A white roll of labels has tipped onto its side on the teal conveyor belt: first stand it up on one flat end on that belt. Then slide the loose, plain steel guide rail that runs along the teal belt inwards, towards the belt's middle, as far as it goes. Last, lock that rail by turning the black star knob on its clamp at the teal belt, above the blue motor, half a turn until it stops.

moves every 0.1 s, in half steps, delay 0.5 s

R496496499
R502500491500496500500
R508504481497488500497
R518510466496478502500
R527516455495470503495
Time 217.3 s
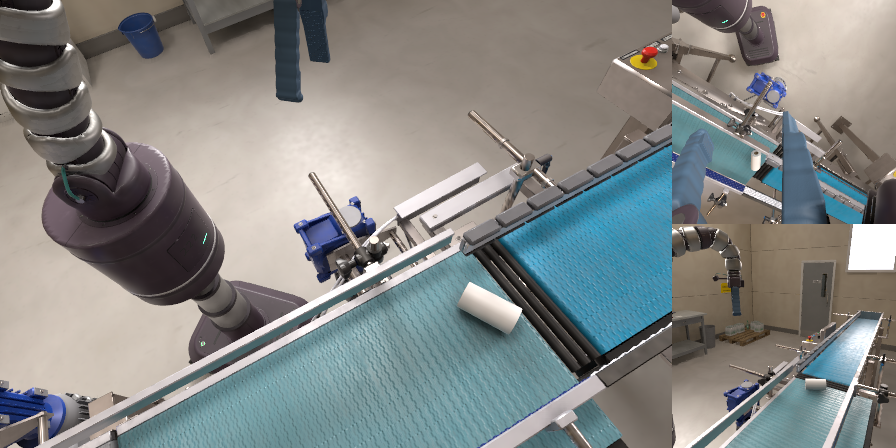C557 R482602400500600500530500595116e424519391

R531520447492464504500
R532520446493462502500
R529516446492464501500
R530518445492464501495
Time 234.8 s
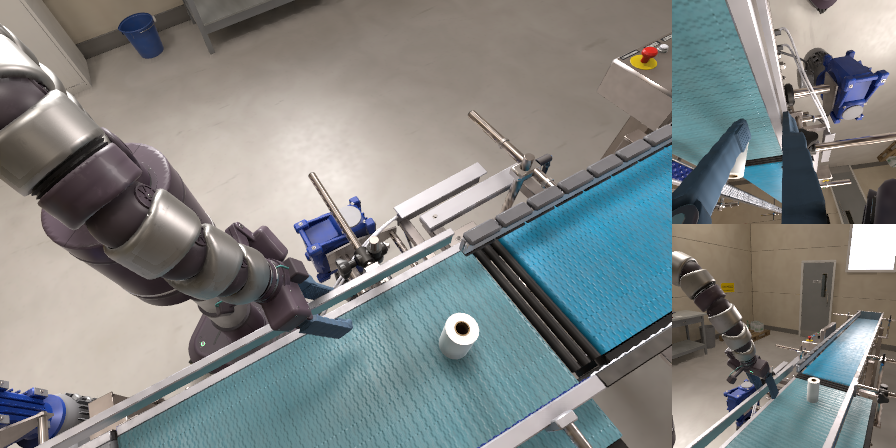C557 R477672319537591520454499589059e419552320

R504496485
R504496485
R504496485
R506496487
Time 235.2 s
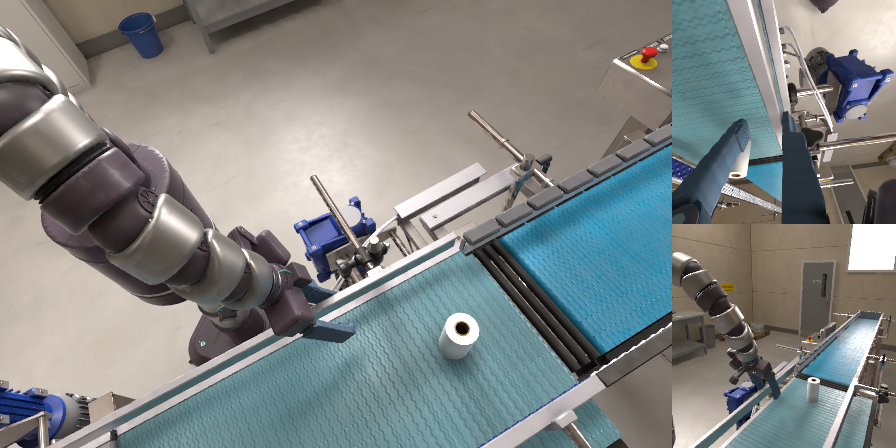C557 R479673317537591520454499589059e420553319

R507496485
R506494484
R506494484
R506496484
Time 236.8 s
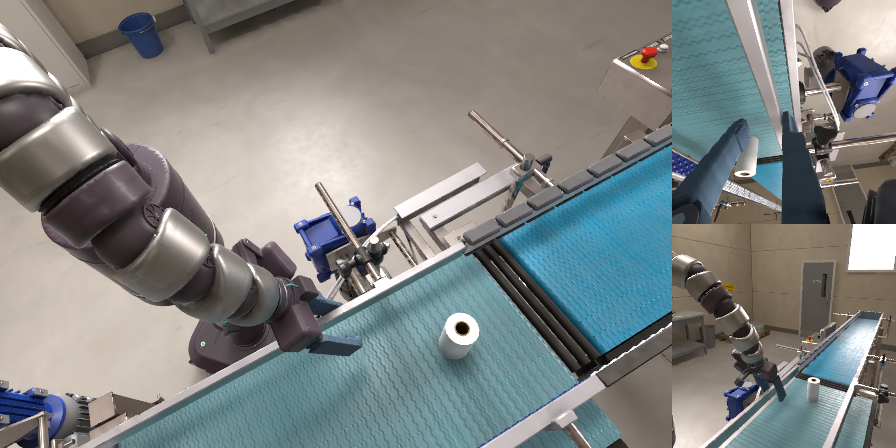C557 R482673311537591519454500589059e422554317

R489440564527510480500
R484460570531512479500
R485474568532512480500
R485482568534512481500
R488488555532512480500
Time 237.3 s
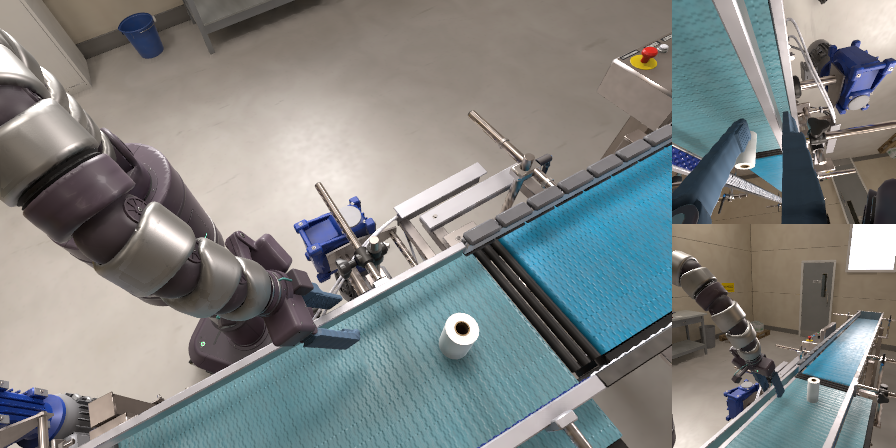C557 R481667314541588523457497590059e417550317

R494496539531510479500
R502502523532510477500
R505508512531512479500
R505510507531512479500
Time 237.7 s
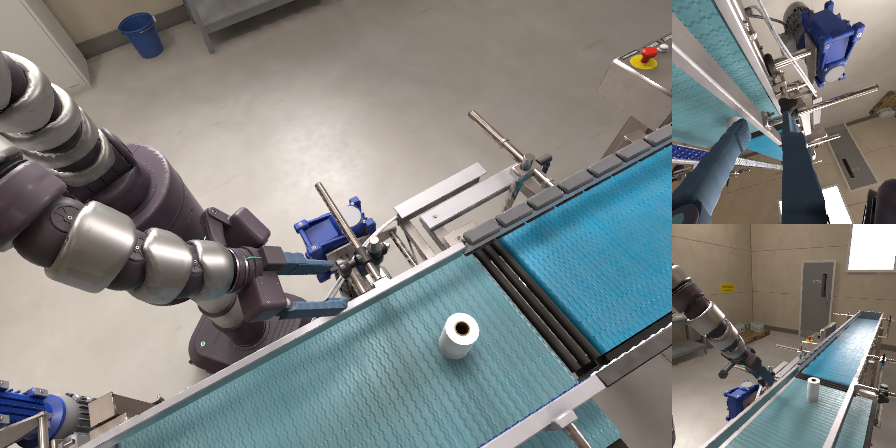C557 R478658328557575534465485592059e398552311

R505512504531514479500
R506514502529514480500
R506510502529512480500e488590480
R506510502529512480500e501576480
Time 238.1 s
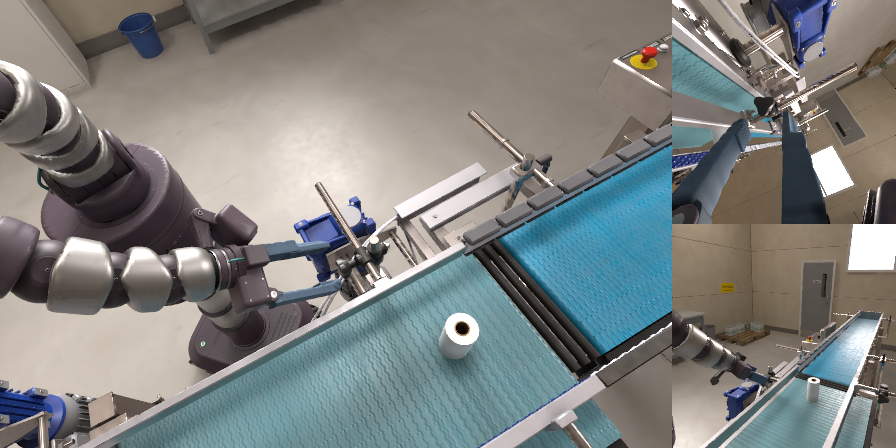C557 R477658336571556543470469590059e381570300

R510514503528514482500e505584488
R518510510525512482500e514576496
R528506516519508487500e534554500
R528504516511504493500e536532504
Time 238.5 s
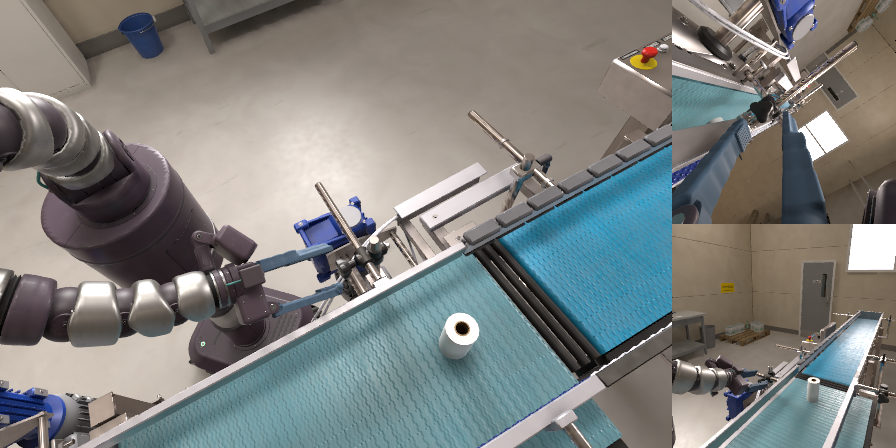C557 R479661336583533545473453584059e369597294

Re519512502
hold
R496498502500502500500
hold
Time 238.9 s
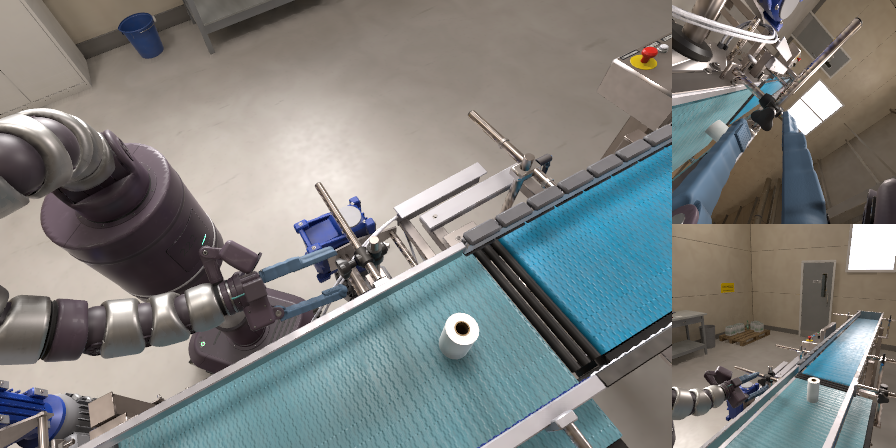C557 R481664337591511541473440575059e370615291

hold
R502508501500500500494e511500496
R503516500500500500488e522504492
R502514501
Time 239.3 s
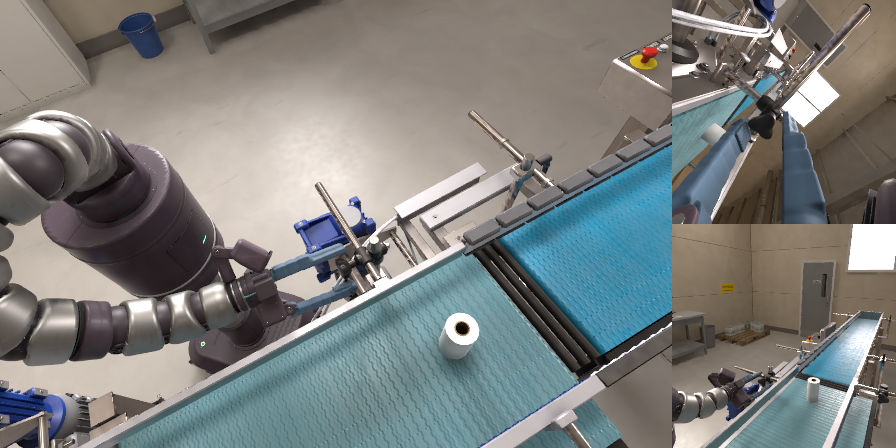C557 R485665339591506540472438573059e374619291

R500502503499500502492
R499496502
hold
hold
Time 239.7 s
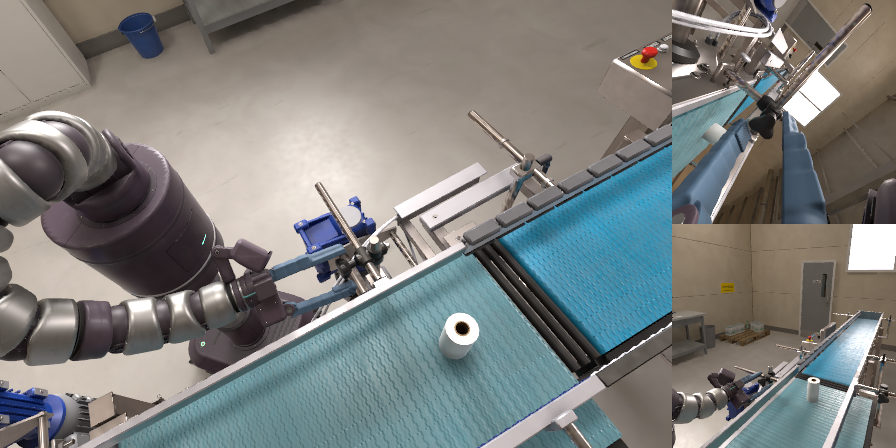C557 R485666339592506539473437573057e375620291

R497492503503500500490
R497490500518500507500e517488488
R498488499535502514500e527480483
R501488496552504522500e526482488
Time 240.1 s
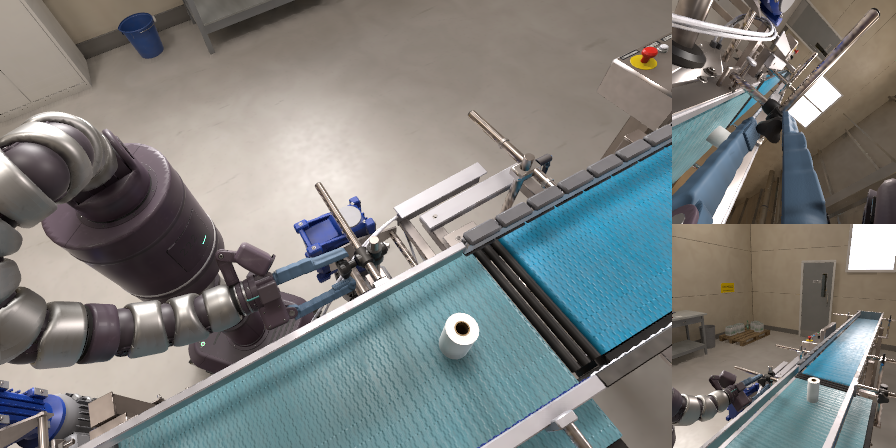C557 R486669338592506540473437573043e377620291

R501488493564504527500
R502490491568504528500
R503492490568504528500
R503494490568504528500
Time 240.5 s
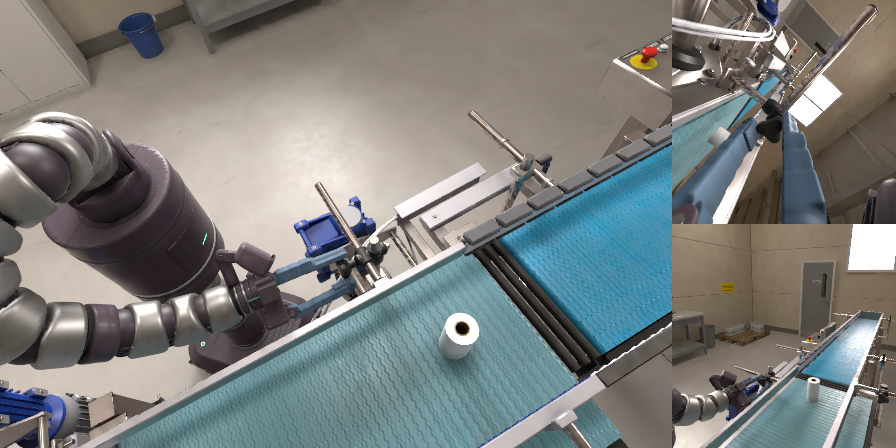C557 R486668338592507540475433569043e378619290

R502498488570506529500
R503500487571506527500
R502502488569506526500
R502506488568506525500e528510492
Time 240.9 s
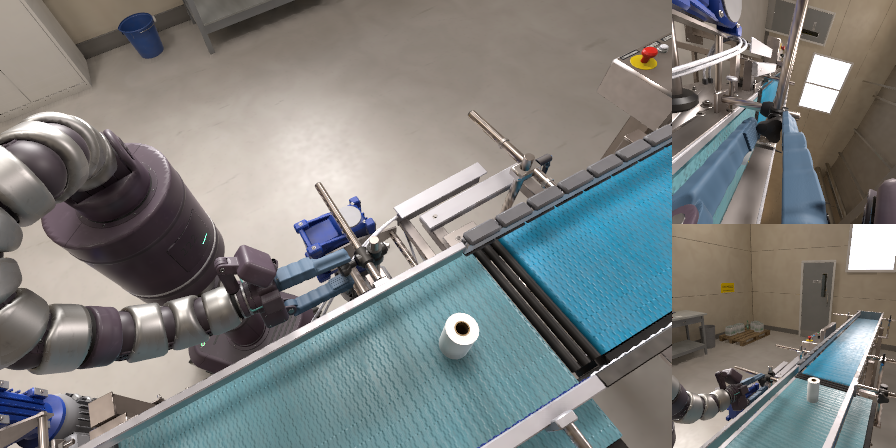C557 R487667336591507540492406533043e383614287

R502508488568508525500
R500508490559508520500
R499508494546506517500
R498506496528506507500
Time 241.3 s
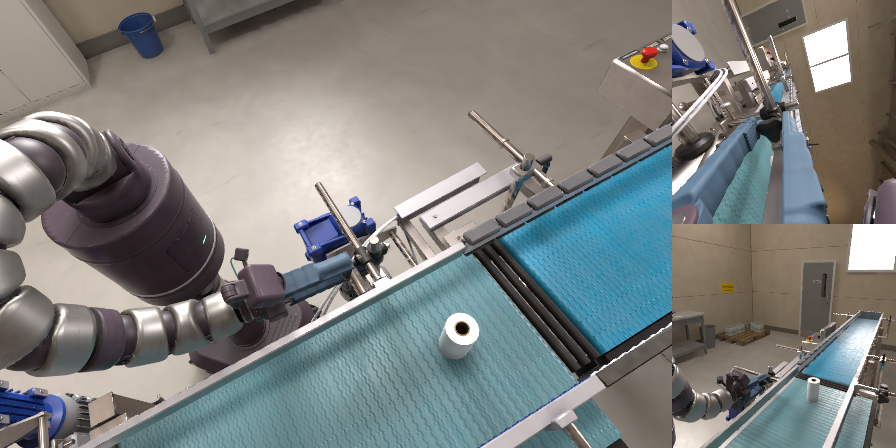C557 R488666334591508541516403483042e389610286

hold
hold
R499498502500500500500
hold
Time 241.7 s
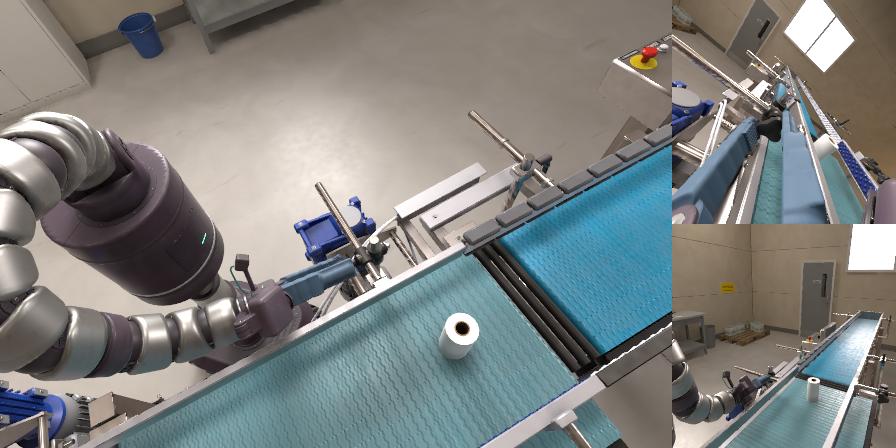C557 R489667332591508542533427441042e394609285

hold
hold
R497496503500500500500
hold
hold
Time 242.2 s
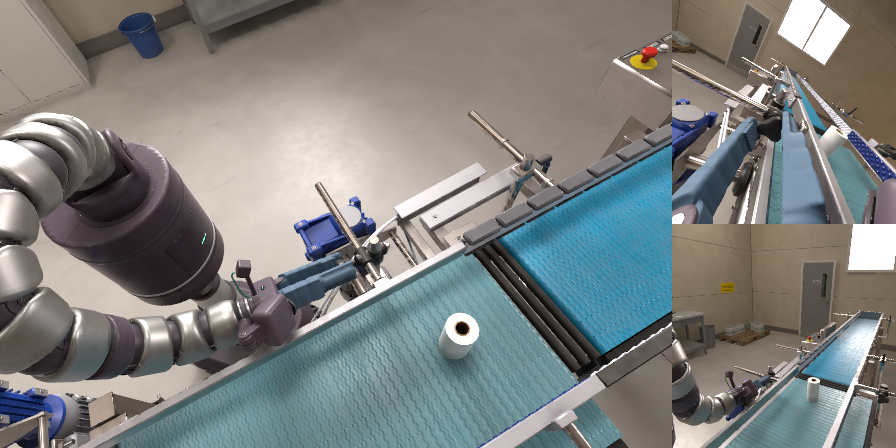C557 R489667331591507542536437432042e395609285

hold
R497498503498500499515
R499498502500502497513
R497500500495504493515
R497492500476502488500
R499482502457498483500
R497478510439496473500
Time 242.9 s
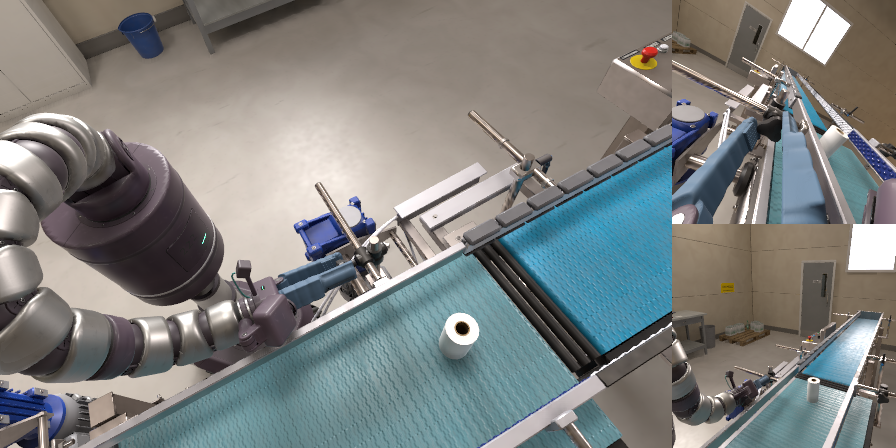C557 R489667331591507542537437432042e395609285

R495482519424496466500
R492488522420496465500
R490492525419494467500
R489496522419494467500e479510506
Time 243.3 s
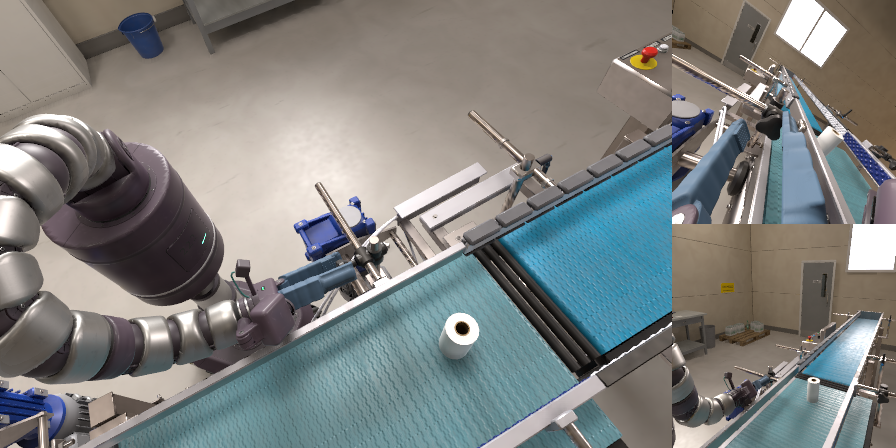C557 R489667331592506540532430436060e393611285

R488500521419494467500
R489502522420494465500
R491506521420494465500e478526511
R494514513430496471500e497518503
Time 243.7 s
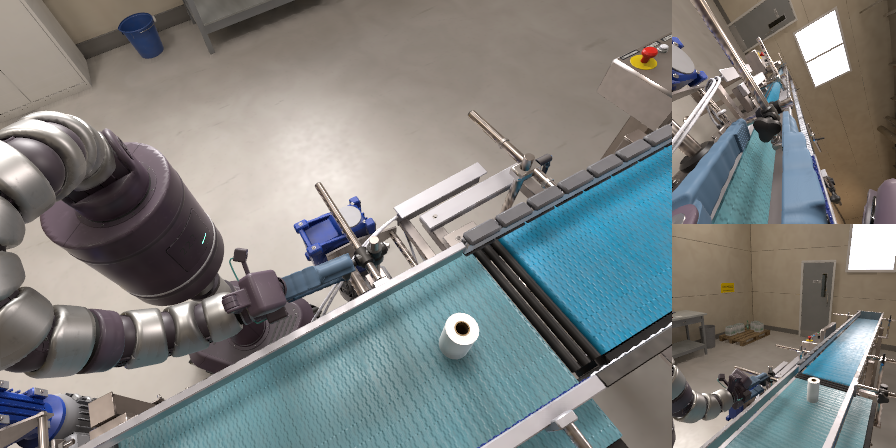C557 R489664333592506539514403482060e387611286

R497514503445496478490e506510499
R500512497471498489500e507506498
R501506496490500497488e507502498
hold
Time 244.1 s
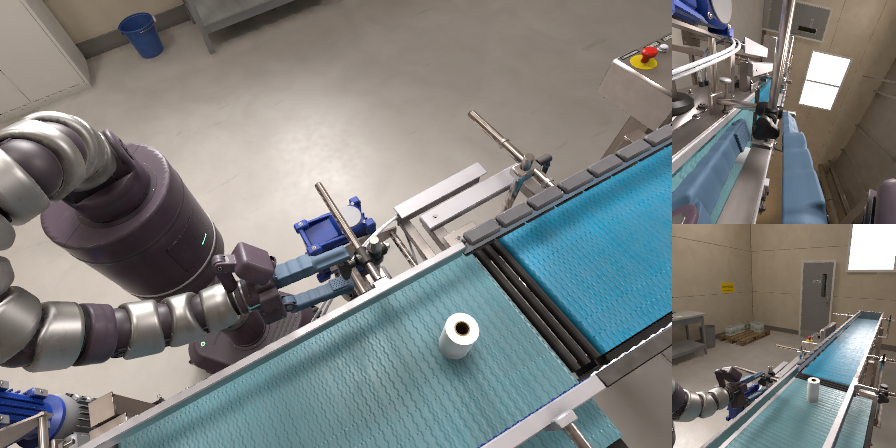C557 R486665338592506539487410542060e380615289

R500498500500500500492
hold
hold
hold
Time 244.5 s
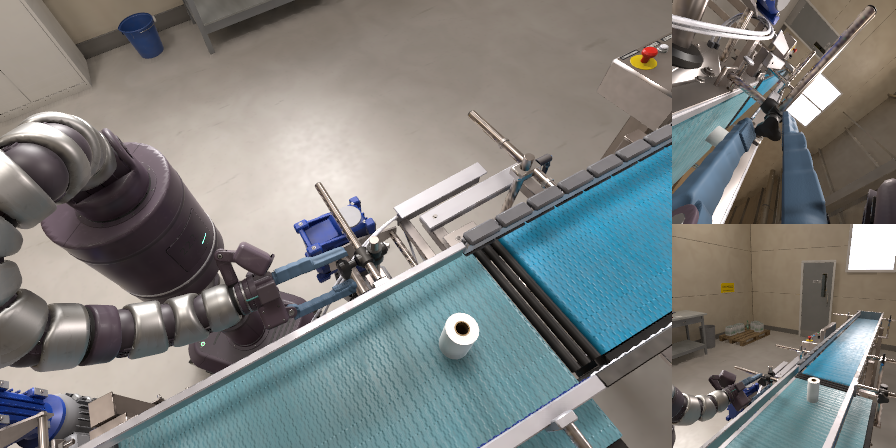C557 R486668338592505540472437572050e380619289

R496496505503500503490
R497494503516500508490
R499492502534502515490
R500492500550504521500
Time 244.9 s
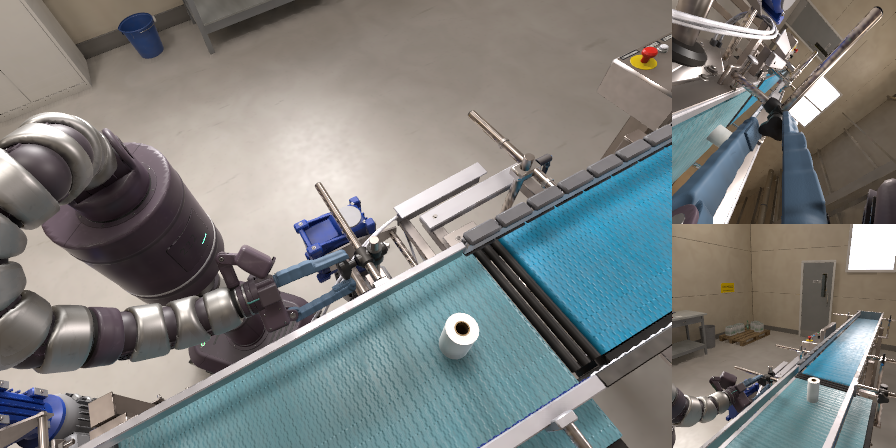C557 R486669337592505540472438573040e380619289

R500492497561504527500
R501492496567504529500
R501494496567504529500
R501496493567504529500e525486492
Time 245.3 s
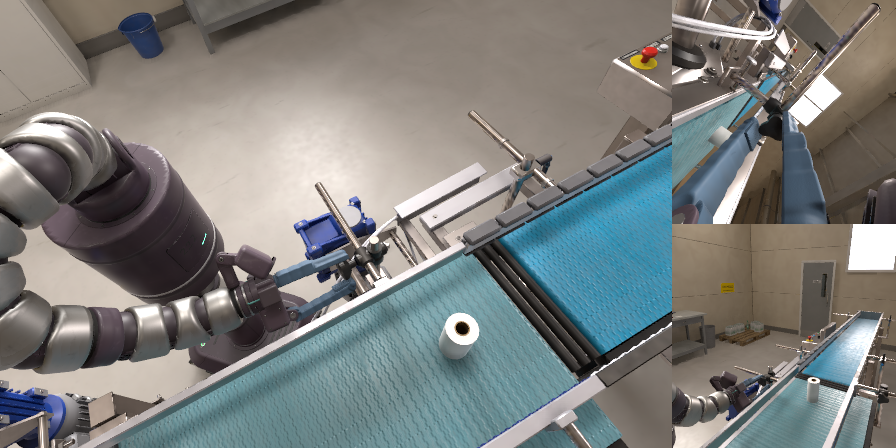C557 R486669337591506540474433570040e381618289

R501498493567504529500
R501500493565506528500
R501500493564506527500
R499502494557504522500e524500494
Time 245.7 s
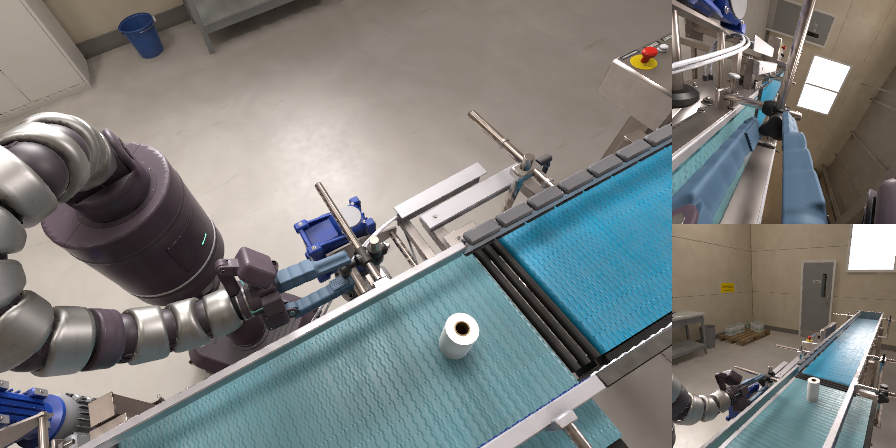C557 R487667336591506540490407536040e385615287

R500502497548504517500
R500502497538506513500
R498502499531506510500
R498502499528506507500
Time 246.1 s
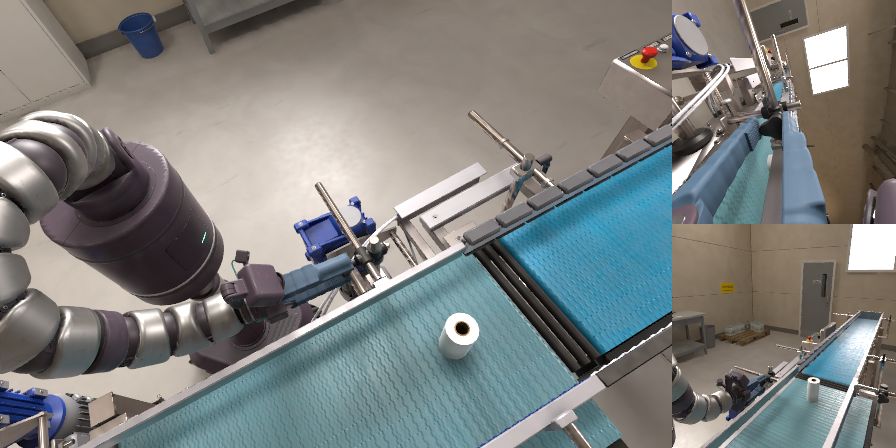C557 R488667334591507540513401489040e389611286

R497498503498498499500
R497498503
hold
hold
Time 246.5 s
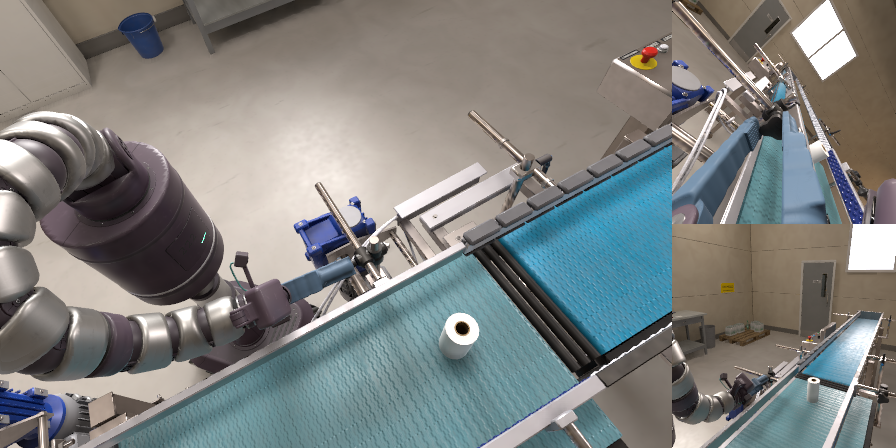C557 R489667333591508542527414456040e394609285

hold
R499500502506500505500
R500500500514500509515
R500500500511500506514
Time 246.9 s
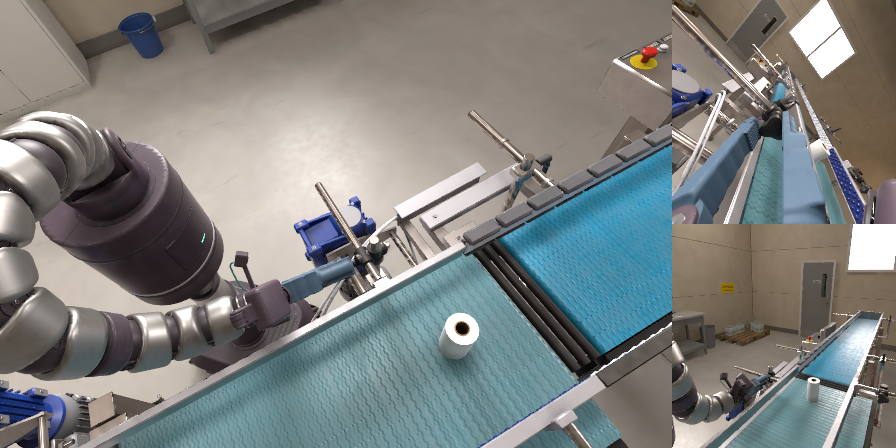C557 R489667333591507541527414456040e393610285

R499500502
R497498503502498501500
R496496505502498501504
R490490500500500500500
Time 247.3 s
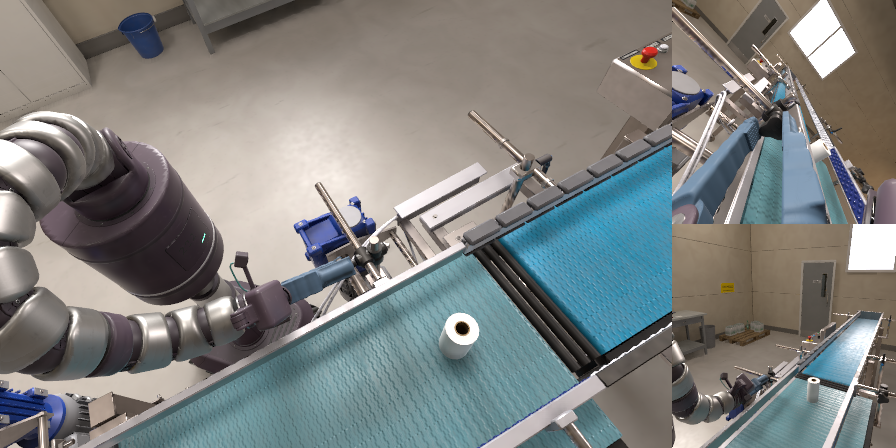C557 R489667333591507541528416454040e394609285

R481482498500500500504
R466468500497500503500
R456458506495500509506
R461450507492498516500
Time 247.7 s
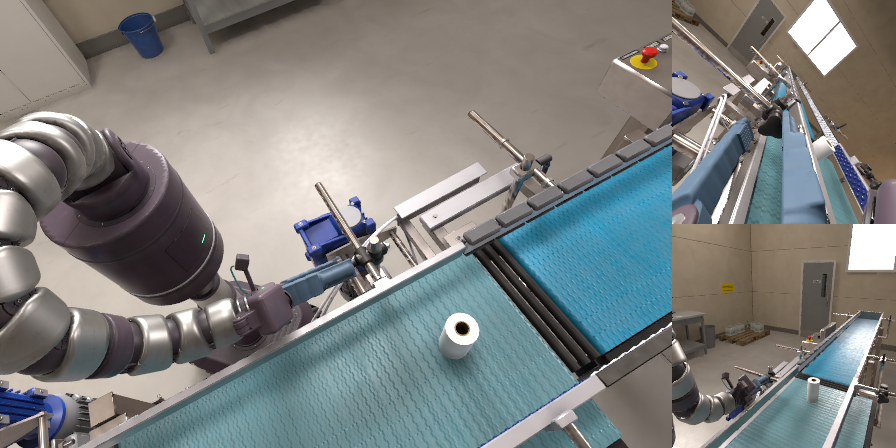C557 R489668332590508542531419450054e395609285

R472448505488498524500
R479450506486496527505
R478448505487496525500e474382554
R478450505487498525500e479388560
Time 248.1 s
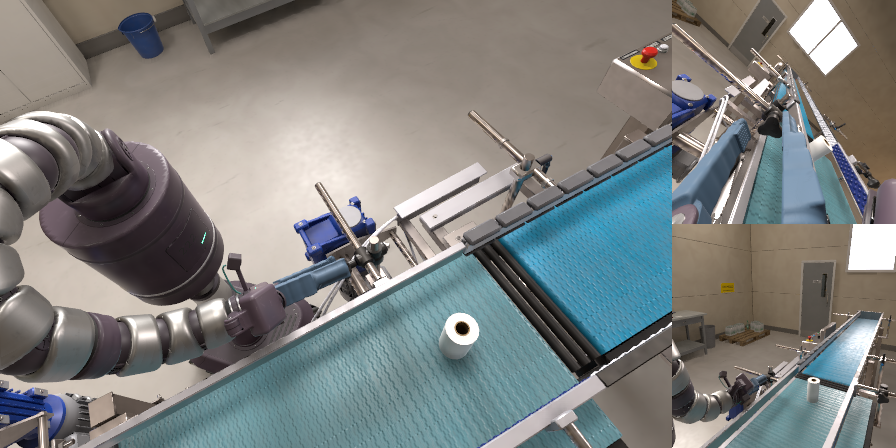C557 R485664331590510541531419450059e389605284

R480458502488500521500
R486472504492498516500
R494484501
R499492502499500502503
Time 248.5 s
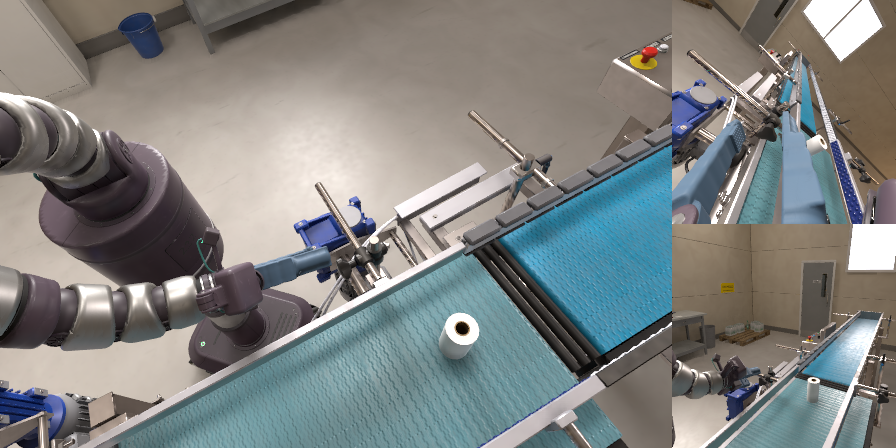C557 R478654332588527540544421457070e381581292

hold
hold
hold
hold
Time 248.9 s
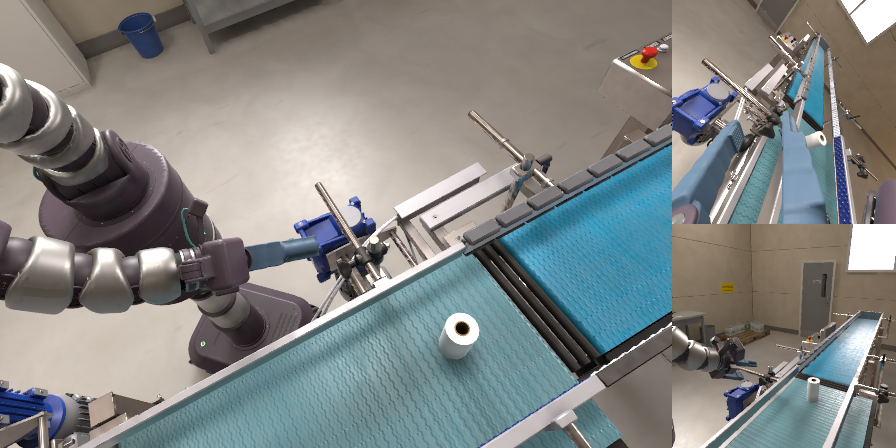C557 R474645332582544537557426463070e380559305

hold
hold
hold
hold
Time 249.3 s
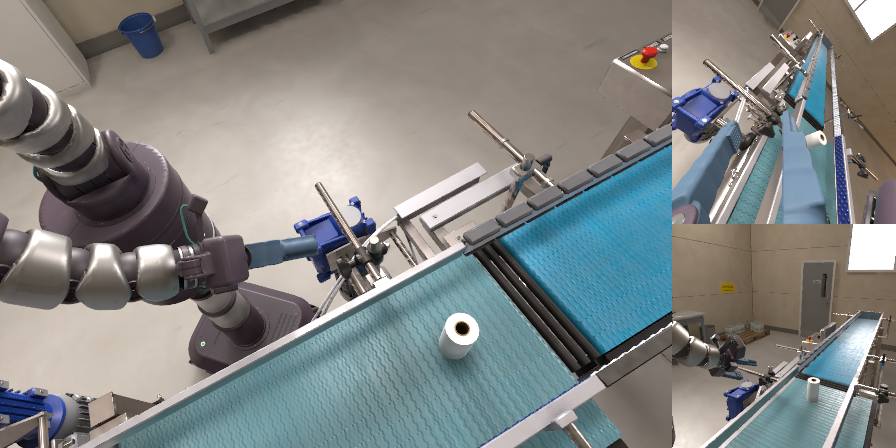C557 R474645332581545537557427463073e380558306

hold
hold
hold
hold
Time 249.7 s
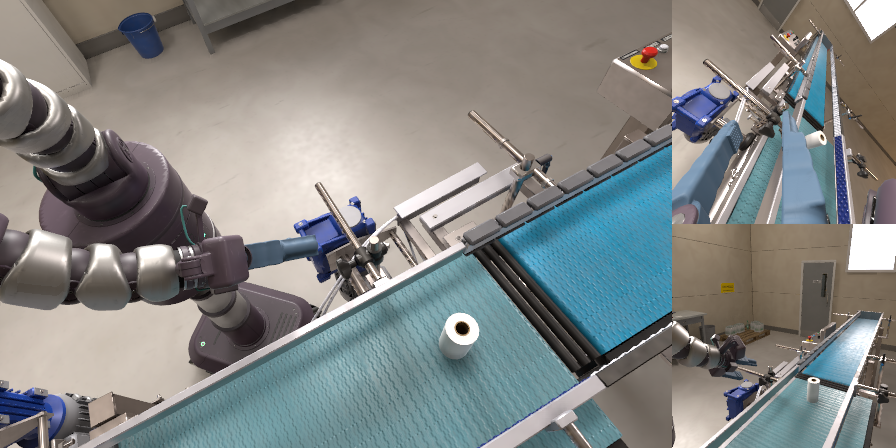C557 R474645332581545537557427463073e380558306

hold
hold
hold
hold
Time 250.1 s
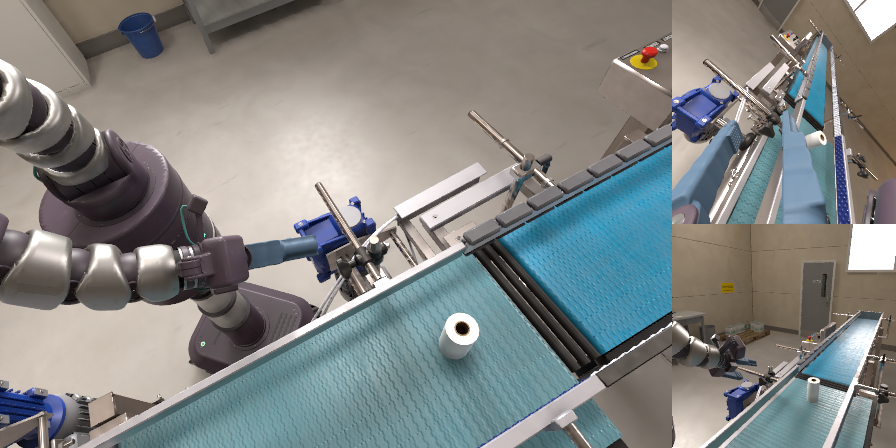C557 R474645332581545537557427463073e380558306

hold
hold
hold
hold
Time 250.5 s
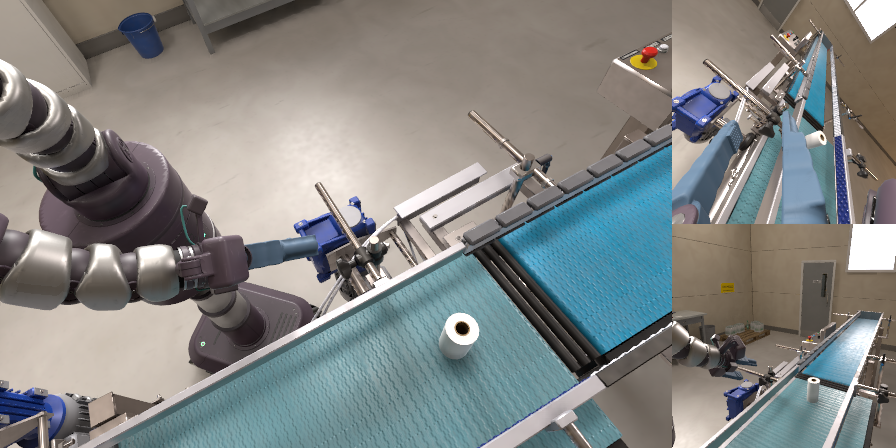C557 R474645332581545537557427463073e380558306

hold
hold
hold
hold
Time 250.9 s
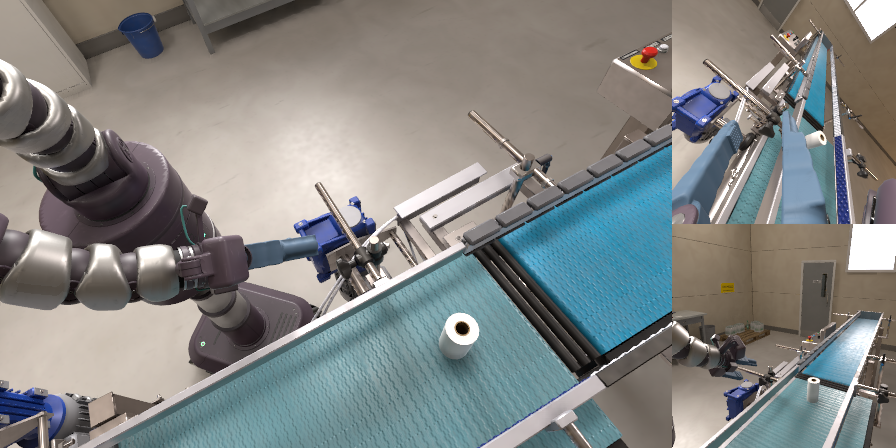C557 R474645332581545537557427463073e380558306

done
